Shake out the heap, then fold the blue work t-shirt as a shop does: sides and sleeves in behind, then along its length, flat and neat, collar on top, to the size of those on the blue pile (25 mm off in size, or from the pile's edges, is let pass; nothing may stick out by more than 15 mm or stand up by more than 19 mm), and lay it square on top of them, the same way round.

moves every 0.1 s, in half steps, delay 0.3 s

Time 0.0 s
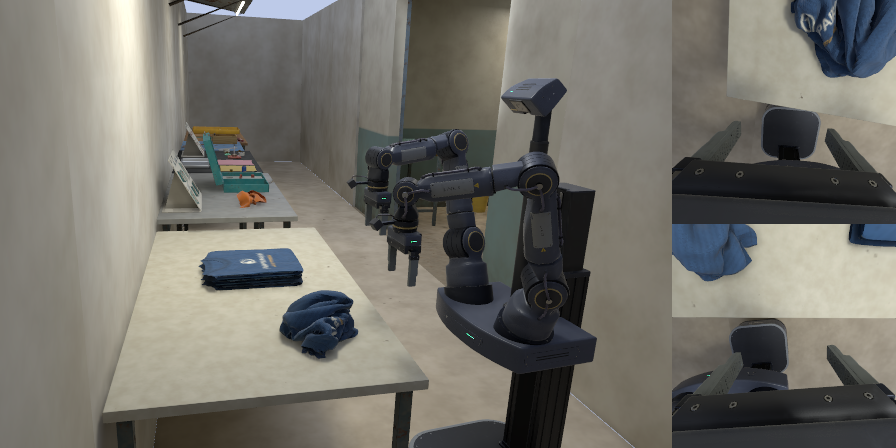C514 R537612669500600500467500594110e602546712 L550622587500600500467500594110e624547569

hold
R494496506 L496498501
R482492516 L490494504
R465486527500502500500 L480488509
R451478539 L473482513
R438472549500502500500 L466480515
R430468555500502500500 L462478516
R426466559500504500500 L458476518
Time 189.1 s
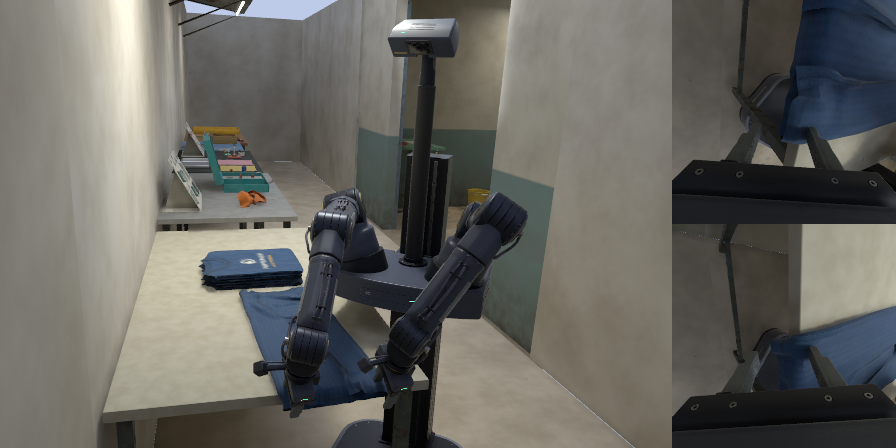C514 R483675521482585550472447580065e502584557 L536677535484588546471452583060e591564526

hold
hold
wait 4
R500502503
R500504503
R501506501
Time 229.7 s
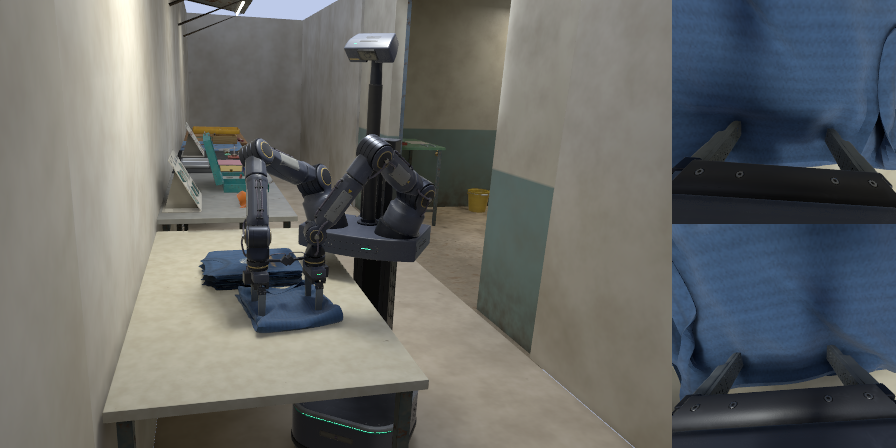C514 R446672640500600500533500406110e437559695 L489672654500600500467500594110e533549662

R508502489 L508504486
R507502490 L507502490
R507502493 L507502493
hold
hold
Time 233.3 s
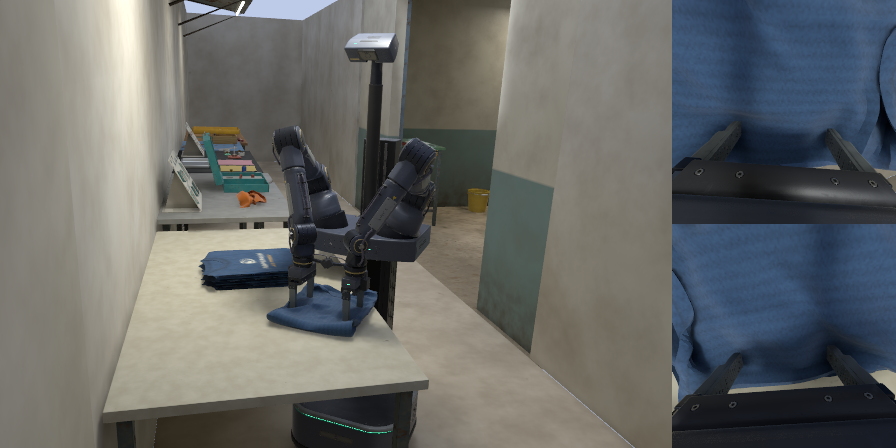C514 R480672655499600499459499409110e465545689 L522672637500600501540499592110e564549649

hold
hold
hold
hold
hold
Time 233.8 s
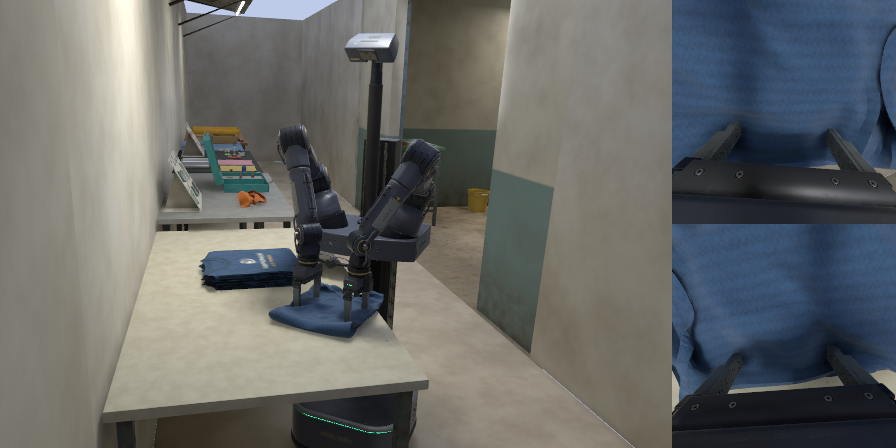C514 R484672656500600499453499412110e469545689 L524672635500600500547500588110e567550649

R504504507500504500500 L503504497501504499500
R509504508501508499500 L506504494501506499500
R516504510501512499500 L507504490500510500500
R520504511501514499500 L510504487500514500500
R526504511500516500500 L511504483500518500500
R527506510500520500500 L510504481500520500500
R528504508500520500500 L508504480500520500500
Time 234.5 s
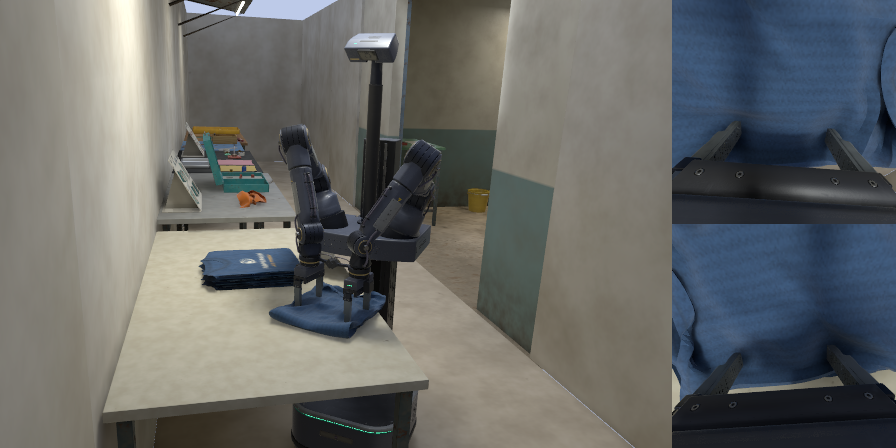C514 R486672657500600500448500415110e470544689 L524672634500600500552500586110e568550648

R527504507500520500500 L507504479499520499500
R527504504501522499500 L507504476499520499500
R528504502501522499500 L505504477500522500500
R527504501500522500500 L504504476500522500500
R528504500500520500500 L501504476500520500500
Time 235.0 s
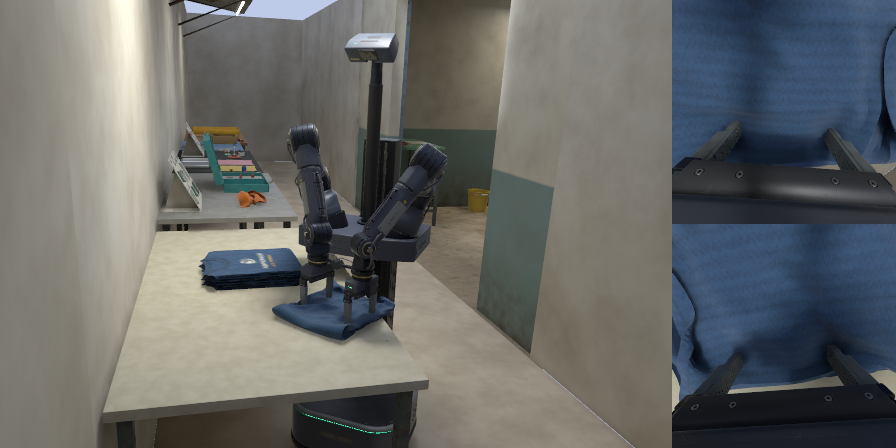C514 R492672658500600499434500425110e477543689 L526672628500600500566500575110e572553647

R527504498500520500500 L501504476500520500500
R525504497500520500500 L501504476500520500500
R528504494500522500500 L502504475500520500500
R530504493501522499500 L501504473500520500500
R531504491501520499500 L501504473500520500500
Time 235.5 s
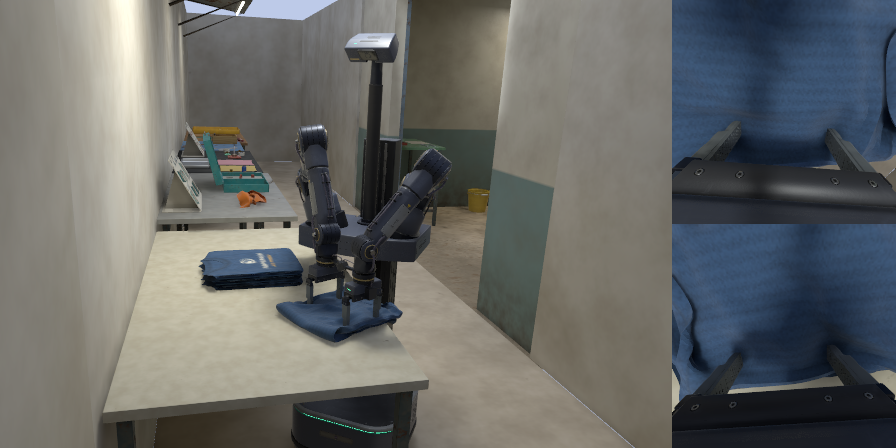C514 R499672657500600500422500438110e484543689 L527672622500600500578500562110e575556645

R531504491500520500500 L502504472500522500500
R531504488500522500500 L502504472500522500500
R531504488499522499500 L502506472499520499500
R531504485499520499500 L501504470499520499500
R531504483500520500500 L500504472500520500500
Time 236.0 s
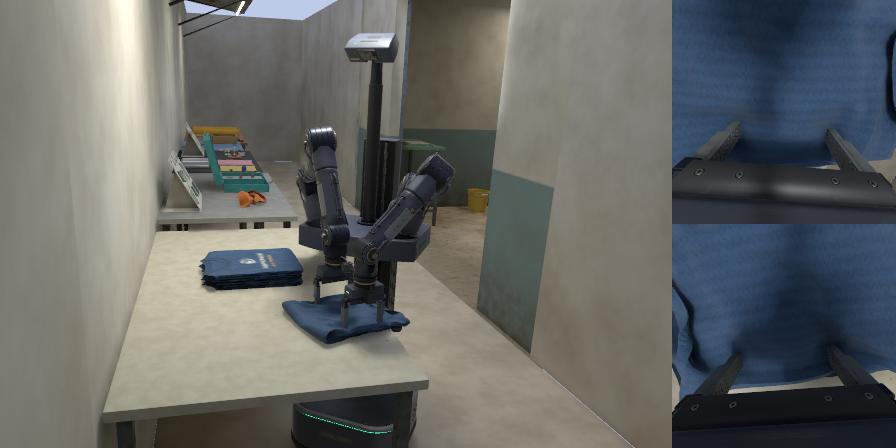C514 R507672655500600500412500453110e491544688 L528672615500600501589500546110e577560643

R529504481500520500500 L500504472500518500500
R525504483500518500500 L500504475500518500500
R520504486500514500500 L498504479500514500500
R514504489500510500500 L498506484500510500500
R508504494499506499500 L498504490499506499500
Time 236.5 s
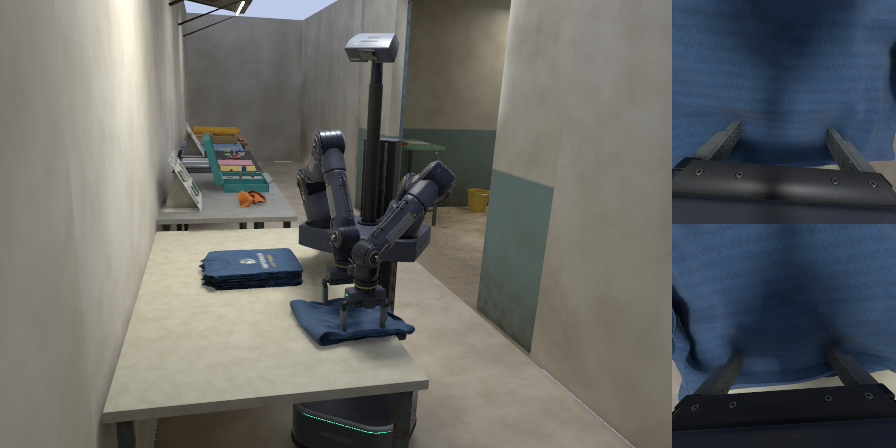C514 R514672650500600500405500470110e497547688 L528672607500600501595500531110e578565642

hold
hold
hold
hold
R500490503 L500488503
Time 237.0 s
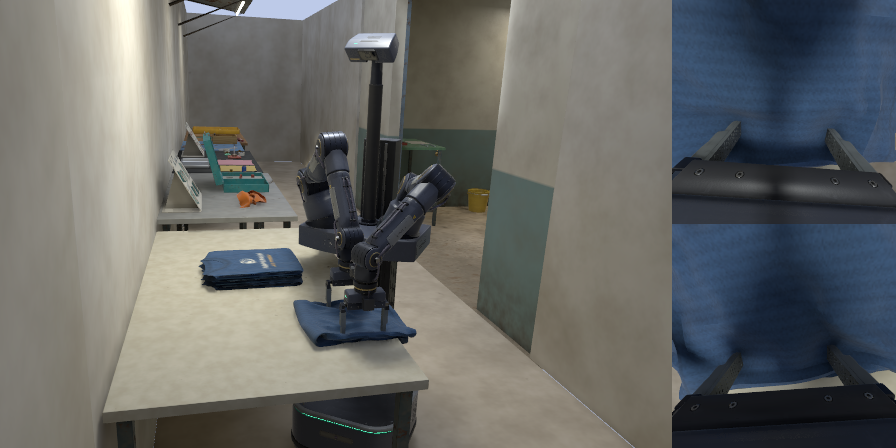C514 R517672648500600500403500476110e500548688 L528672604500600500597499524110e578567641

R500474503 L501470501
R500452503 L501446501
R503436503 L504430501
R514428505 L521424498
R527428510 L542428491
R541432512 L562434488
R553434515 L571436488
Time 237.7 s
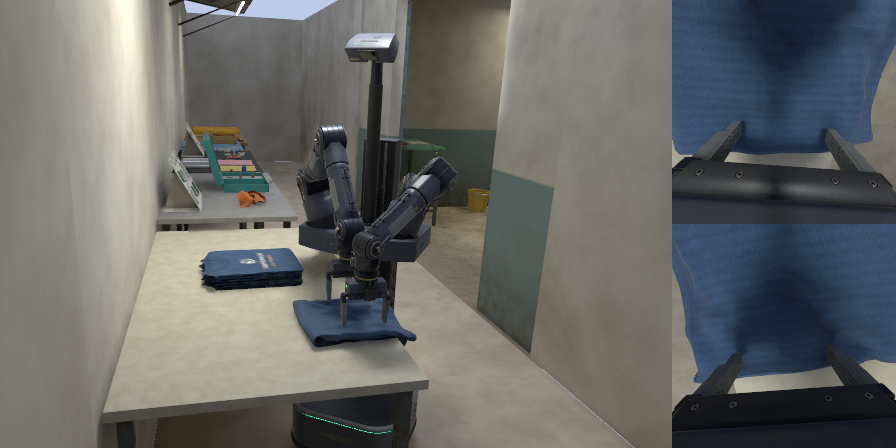C514 R517663648500600499403500476110e498542691 L528662604501600500597499524110e580560643

R558436518 L576438485
R558438518 L576440485
R553444515 L569446486
R548446514 L564450489
R537458514 L549462492
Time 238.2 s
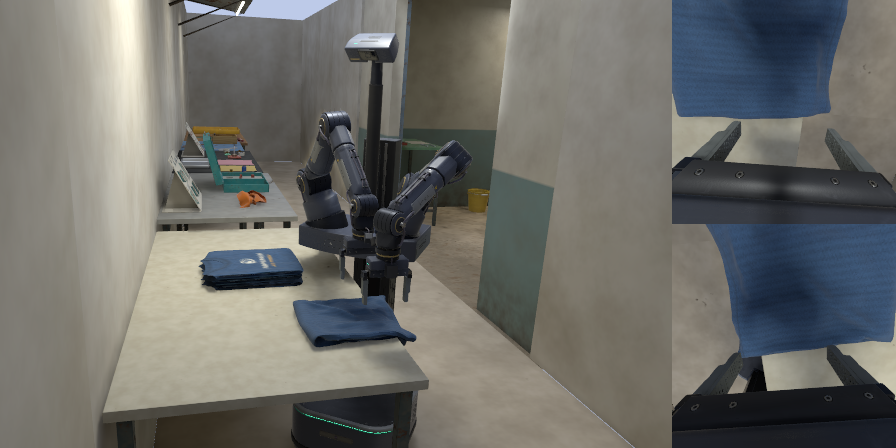C514 R528645651500600499403500476110e502532701 L544645601501600500597499524110e592549650

R527470510 L534472494
R514486505 L517484497
hold
hold
hold
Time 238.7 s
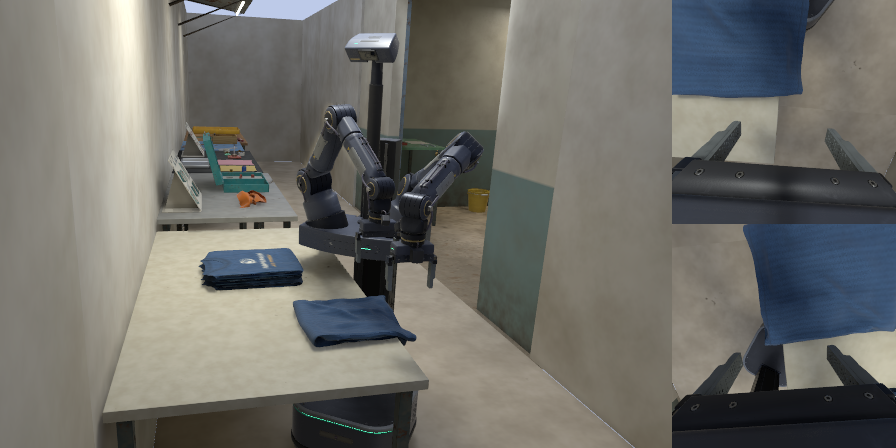C514 R539633654500600499403500476110e506527707 L558633598501600500597499524110e600544656

hold
hold
R497502503 L497500503
hold
hold
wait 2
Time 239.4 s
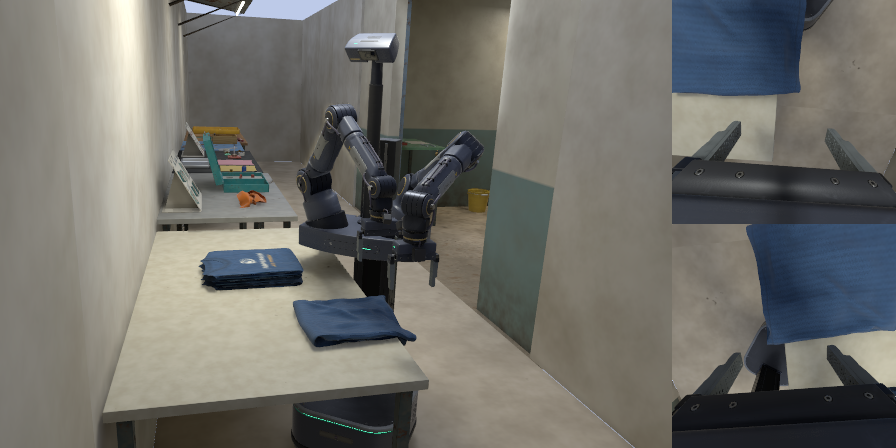C514 R539633654500600500403500476110e506527707 L559633597501600500597499524110e600543656

B499503497
B497508493
R500500503 B494515488
B492521483
B490527478
B489533473
B487539468
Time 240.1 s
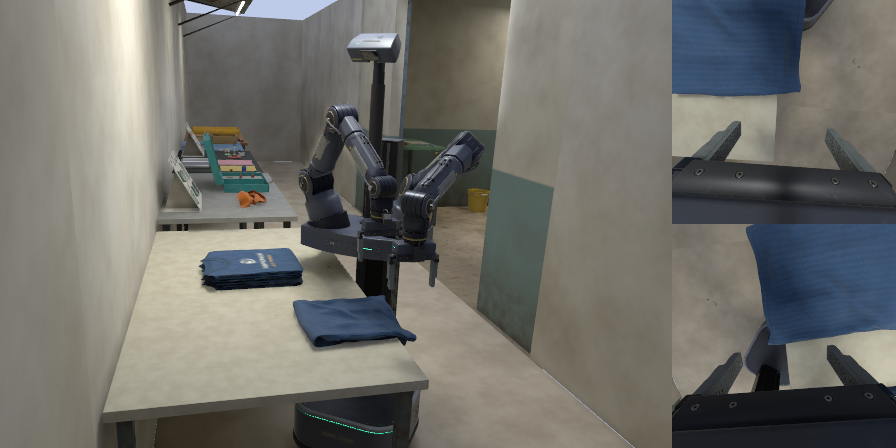C514 R541633654500600500403500478110e508527708 L559633597501600500597499522110e601543655

B485544464
B483549459
B482554455
B481558453
L500500503 B479562450
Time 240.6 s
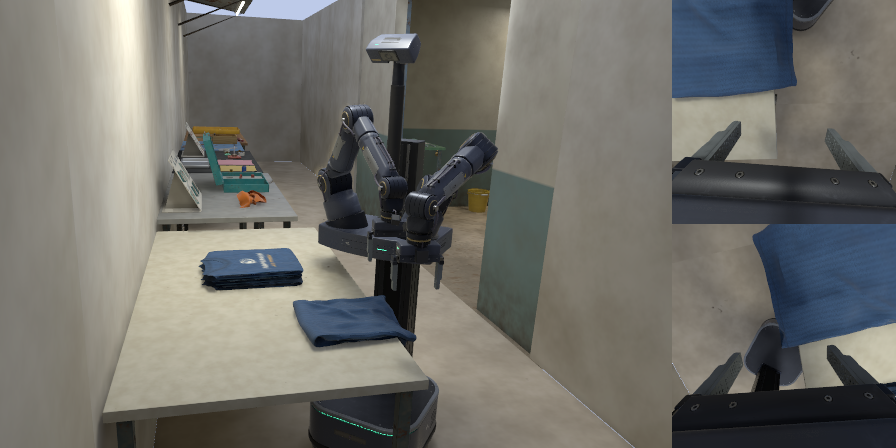C514 R549633653500600500401500488110e522527710 L561633594501600500599499512110e610543647

B478565447
B478567444
B478571441
B477573440
B477572441
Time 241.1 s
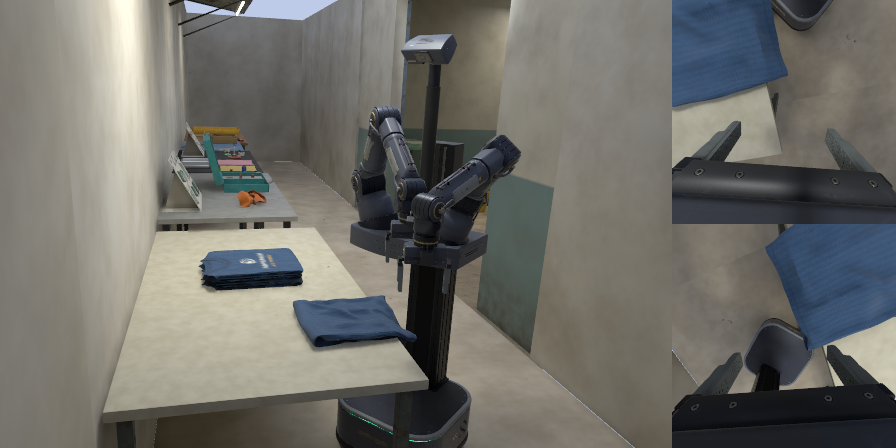C514 R563633649500600500400500505110e547527710 L566633589501600500600499495110e622543633

B476574439
B477573441
B477573440
B477573440
B477569444
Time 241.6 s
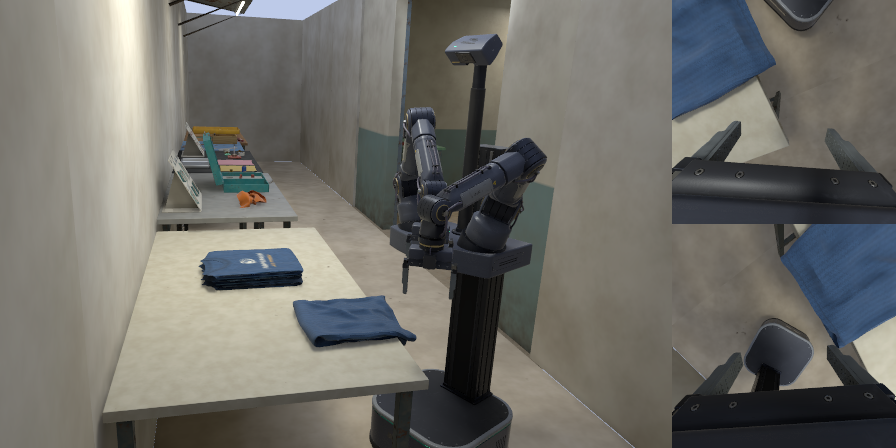C514 R579633641500600500404500526110e575527704 L568633582501600500596499474110e633543613

B477568444
B479566446
B480562449
B481558452
B482552457
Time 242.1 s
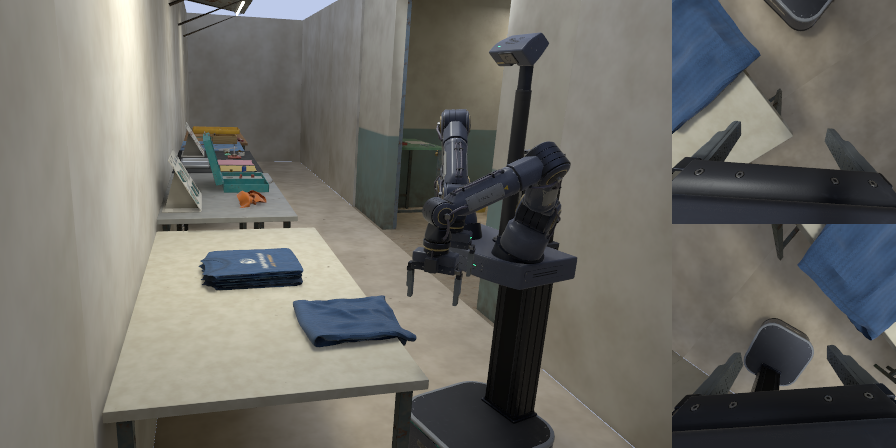C514 R592633630500600500411500546110e602527692 L570633574501600500589499454110e639543591

B483549459
B485543464
B487538469
B489533473
B491527478
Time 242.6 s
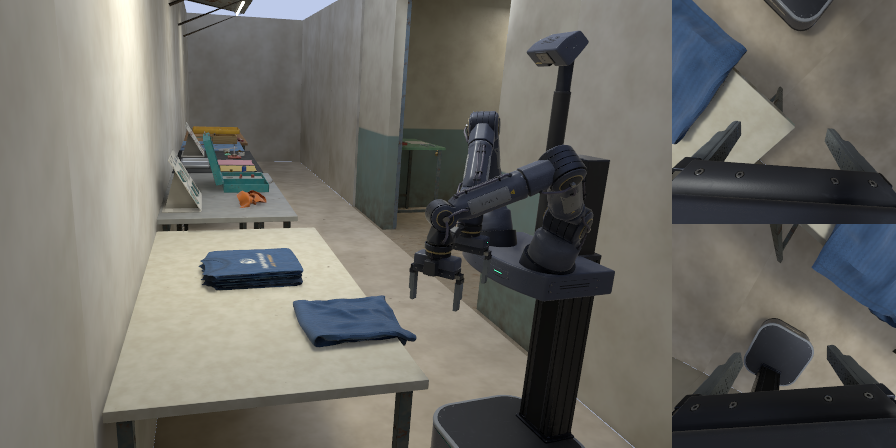C514 R601633619500600500420500560110e621527679 L570633568501600500580499440110e641543573

B493520484
B495514489
B497507494
hold
hold
